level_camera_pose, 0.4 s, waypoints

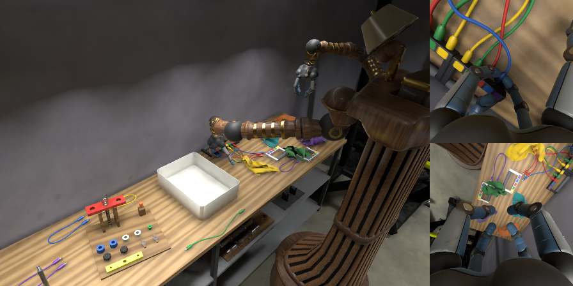R 582 683 1677, 0 100 0, -41 0 91, 44, tips 0 -32 178, 31 0 179, 0 31 178, -32 0 179. L 84 1151 1633, 13 98 12, 65 1 -76, 163, tips 0 148 155, 14 -1 177, 0 -34 132, -14 1 177. Base. Camera 1170, 3 54 84, 100 -5 0
R645671669500600500459500591044t500500500i500500500m500500500r500500500 L521788658513598512565501424163t500500500i500500500m500500500r500500500 B500500500

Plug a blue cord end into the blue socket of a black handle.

L521788659513598512565501424163i485501491r515499491
